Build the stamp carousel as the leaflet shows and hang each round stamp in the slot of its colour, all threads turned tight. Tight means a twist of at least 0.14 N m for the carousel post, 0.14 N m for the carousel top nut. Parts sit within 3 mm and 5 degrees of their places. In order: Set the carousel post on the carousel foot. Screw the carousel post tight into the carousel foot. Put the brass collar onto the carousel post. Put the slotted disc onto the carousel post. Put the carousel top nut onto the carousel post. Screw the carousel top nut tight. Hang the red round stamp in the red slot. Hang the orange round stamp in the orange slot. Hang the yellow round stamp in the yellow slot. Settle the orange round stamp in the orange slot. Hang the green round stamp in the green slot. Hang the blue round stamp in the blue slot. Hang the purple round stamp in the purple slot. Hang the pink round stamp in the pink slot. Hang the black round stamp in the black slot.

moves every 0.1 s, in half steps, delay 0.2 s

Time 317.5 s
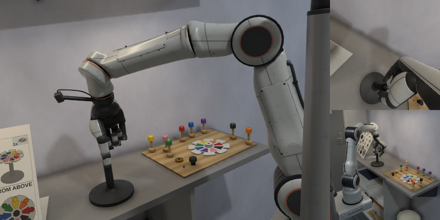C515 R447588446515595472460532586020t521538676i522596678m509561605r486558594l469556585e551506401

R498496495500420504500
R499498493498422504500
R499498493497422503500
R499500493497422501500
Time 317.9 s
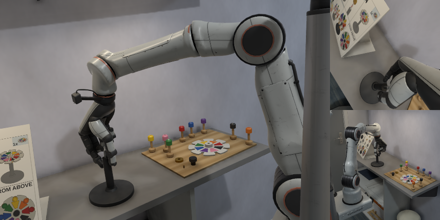C515 R447588446528595486417532545020t521538676i522596678m509561605r486558594l469556585e552505402

R500498491497422501500
R502498490497424501500
R504500491497424501500
R504500491496422500500
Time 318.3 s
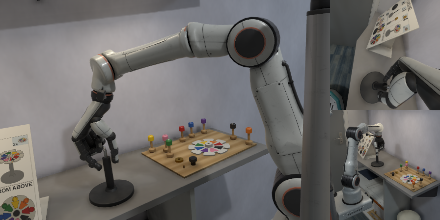C515 R446588445531595505406532489020t521538676i522596678m509561605r486558594l469556585e548507405

R505500493496420500500
R505498493496418498500
R508498492496416498500
R510500493497414497500
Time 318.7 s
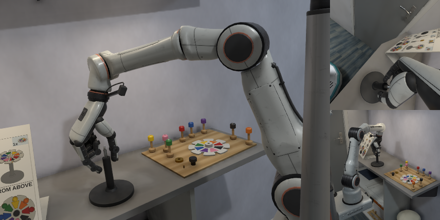C515 R446588444520595524435531430020t521538676i522596678m509561605r486558594l469556585e543509408

R511500496497414497500
R510500498497418497500
R508500497497434497500
R505498498498456495500
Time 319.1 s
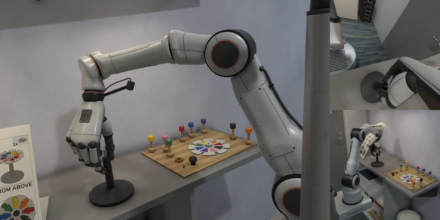C515 R447588444502595531489531406020t521538676i522596678m509561605r486558594l469556585e537512411

R504500500500480496500
R503500499
R503498497499500497500
hold
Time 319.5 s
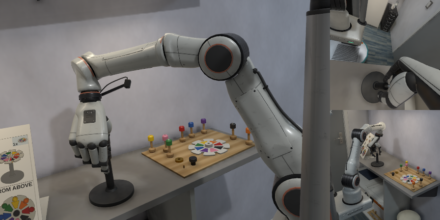C515 R447588444498595531504531405020t521538676i522596678m509561605r486558594l469556585e534513411

hold
Rt500503501i500494500
hold
Rt500504500i500493499
Rt500506500i500493500
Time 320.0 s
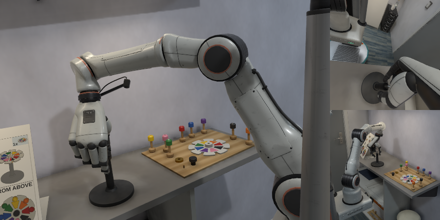C515 R447588444499595531504531405016t521540677i522591679m509562605r486558594l469556585e534513411

Ri500498500
Rt500505500
Rt500503499i501494498l501500499
Rt500506498i501490497m500500497r500500497l501500497
